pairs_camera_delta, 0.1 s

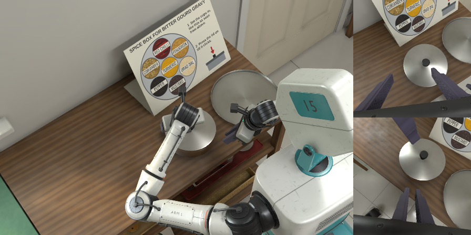R 180 71 1906, -39 34 86, 40 -77 49, 16. L 8 26 1875, -9 13 99, 97 -23 12, 100. Base. Camera 1785, -2 -54 -84

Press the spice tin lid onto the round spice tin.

R: position x=+0 y=+0 z=+0 | L: position x=-8 y=+7 z=-16 rotation rx=-0.4 ry=+0.0 rz=+0.0 | base forward=+0 left=+0 turn_left=+0.0
